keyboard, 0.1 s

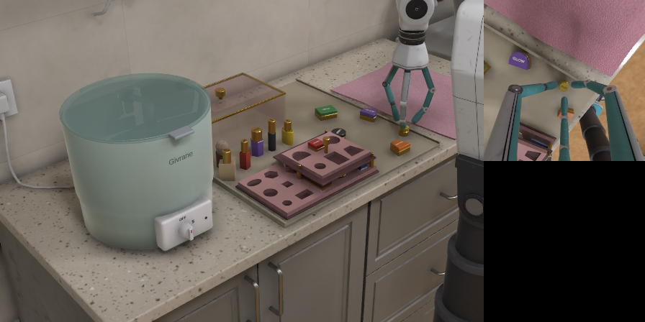R 364 830 1561, 0 100 0, 65 0 -76, 33, tips 0 -23 200, 20 12 200, -20 12 199. Base. Camera 879, -2 51 86, 100 4 0

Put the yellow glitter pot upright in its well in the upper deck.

> f3 s1
